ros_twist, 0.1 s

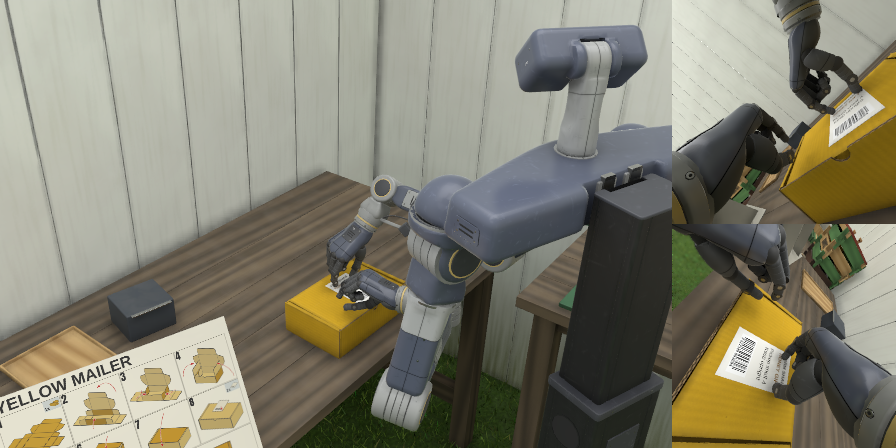R 552 114 895, 14 4 -99, -14 99 2, 25, tips 10 19 124, 15 75 126, 6 43 74, -10 40 66, -21 39 60. L 446 179 919, 53 56 -64, -65 -21 -73, 5, tips 14 -32 124, 15 -61 126, 6 -44 74, -10 -40 66, -22 -39 60. Base. Camera -717 907 1904, 74 -45 -50, -51 -86 0

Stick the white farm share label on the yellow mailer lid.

right_twist: {linear: {x: 0.000, y: 0.000, z: 0.000}, angular: {x: 0.00, y: 0.00, z: 0.00}}
right_gripper: {position: 0.030}
right_thumb: {thumb_x: 0.014, thumb_y: -0.003, thumb_z: 0.001}
right_index: {index_x: 0.000, index_y: 0.000, index_z: 0.000}
right_middle: {middle_x: 0.000, middle_y: 0.000, middle_z: 0.000}
right_ring: {ring_x: 0.000, ring_y: 0.000, ring_z: 0.000}
right_little: {little_x: 0.000, little_y: 0.000, little_z: 0.000}
left_twist: {linear: {x: 0.006, y: 0.054, z: -0.097}, angular: {x: -0.06, y: 0.09, z: -0.04}}
left_gripper: {position: 0.005}
left_thumb: {thumb_x: 0.000, thumb_y: 0.000, thumb_z: 0.000}
left_index: {index_x: 0.000, index_y: 0.000, index_z: 0.000}
left_middle: {middle_x: 0.000, middle_y: 0.000, middle_z: 0.000}
left_ring: {ring_x: 0.000, ring_y: 0.000, ring_z: 0.000}
left_little: {little_x: 0.000, little_y: 0.000, little_z: 0.000}
cmd_vel: {linear: {x: 0.000, y: 0.000}, angular: {z: 0.00}}
